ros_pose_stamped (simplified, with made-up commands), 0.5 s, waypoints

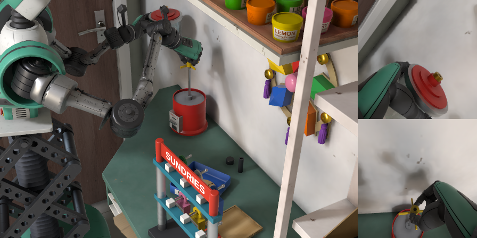R 570 -45 284, 11 41 -91, 97 -25 1, 7, tips 15 30 124, 16 60 125, 6 45 62, -10 42 56, -22 42 51. L 527 133 356, 99 -10 -11, -10 -100 0, 96, tips 14 15 122, 20 -111 120, 3 -109 125, -13 -109 121, -29 -103 103. Base. Camera 72 -1568 1147, 24 79 -57, 96 -29 0
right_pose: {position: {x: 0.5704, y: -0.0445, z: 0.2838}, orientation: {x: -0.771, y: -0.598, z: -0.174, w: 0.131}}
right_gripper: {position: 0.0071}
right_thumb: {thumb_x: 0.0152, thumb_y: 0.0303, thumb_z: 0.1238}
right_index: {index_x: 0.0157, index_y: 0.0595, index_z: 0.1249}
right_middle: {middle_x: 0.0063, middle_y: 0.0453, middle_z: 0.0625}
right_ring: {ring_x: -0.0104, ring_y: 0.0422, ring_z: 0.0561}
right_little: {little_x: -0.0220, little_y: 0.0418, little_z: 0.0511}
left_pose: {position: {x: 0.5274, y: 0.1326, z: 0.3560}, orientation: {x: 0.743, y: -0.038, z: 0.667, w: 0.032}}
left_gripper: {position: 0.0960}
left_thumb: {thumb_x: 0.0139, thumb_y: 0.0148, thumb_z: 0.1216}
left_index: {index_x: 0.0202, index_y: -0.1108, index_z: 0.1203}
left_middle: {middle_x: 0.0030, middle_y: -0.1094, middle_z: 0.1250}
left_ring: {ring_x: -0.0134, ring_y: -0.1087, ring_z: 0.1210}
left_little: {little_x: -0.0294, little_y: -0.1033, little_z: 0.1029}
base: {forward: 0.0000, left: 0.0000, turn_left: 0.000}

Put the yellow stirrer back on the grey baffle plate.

right_pose: {position: {x: 0.5694, y: -0.0452, z: 0.2578}, orientation: {x: -0.771, y: -0.598, z: -0.174, w: 0.131}}
right_gripper: {position: 0.0000}
right_thumb: {thumb_x: 0.0161, thumb_y: 0.0434, thumb_z: 0.1202}
right_index: {index_x: 0.0176, index_y: 0.0475, index_z: 0.1206}
right_middle: {middle_x: 0.0063, middle_y: 0.0453, middle_z: 0.0624}
right_ring: {ring_x: -0.0106, ring_y: 0.0424, ring_z: 0.0557}
right_little: {little_x: -0.0216, little_y: 0.0418, little_z: 0.0512}
left_pose: {position: {x: 0.5264, y: 0.1322, z: 0.3572}, orientation: {x: 0.743, y: -0.038, z: 0.667, w: 0.032}}
left_gripper: {position: 0.0954}
left_thumb: {thumb_x: 0.0138, thumb_y: -0.0122, thumb_z: 0.1265}
left_index: {index_x: 0.0205, index_y: -0.1061, index_z: 0.1224}
left_middle: {middle_x: 0.0051, middle_y: -0.0948, middle_z: 0.1265}
left_ring: {ring_x: -0.0125, ring_y: -0.1014, ring_z: 0.1231}
left_little: {little_x: -0.0282, little_y: -0.1009, little_z: 0.1046}
base: {forward: -0.0001, left: -0.0001, turn_left: 0.000}
